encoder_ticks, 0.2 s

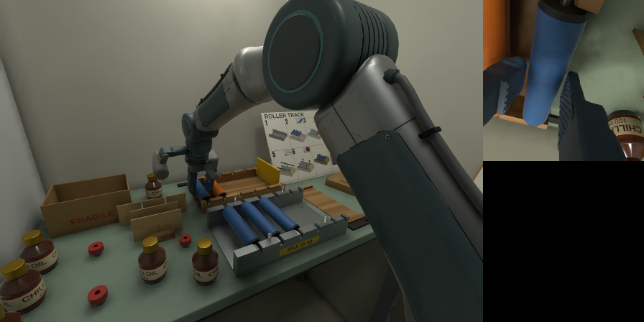R joints -5 36 81 -4 41 8, 744 47 38, 38 -1 -92, 2 100 0, 38. Torso joints 22. Base. Camera 117 223 377, 82 -46 -34, -48 -88 3
1995,2452,2975,2005,2511,2143,38,22,0,0,2048

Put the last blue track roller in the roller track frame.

1996,2460,2986,2003,2490,2144,38,22,0,0,2048
